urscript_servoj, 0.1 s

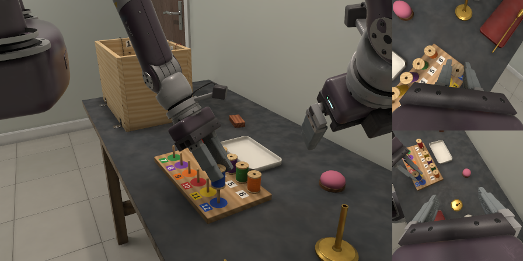R joints 38 46 17 90 62 51 15, 481 -329 243, 39 56 -73, 92 -32 24, 94. L joints -38 32 85 44 138 20 22, 390 -132 94, 29 -52 -80, -87 -50 1, 29. Torso joints 801. Camera 111 -629 441, 38 83 -41, 90 -43 -3
servoj([0.6707, 0.8087, 0.2957, 1.5710, 1.0747, 0.8846, 0.2544]) # right
rq_move(0) # right
servoj([-0.6584, 0.5506, 1.4790, 0.7755, 2.4039, 0.3529, 0.3920]) # left
rq_move(177) # left
set_torso([0.801])

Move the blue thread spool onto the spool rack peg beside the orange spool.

servoj([-0.6615, 0.5632, 1.4771, 0.7647, 2.4085, 0.3521, 0.3900]) # left
rq_move(255) # left
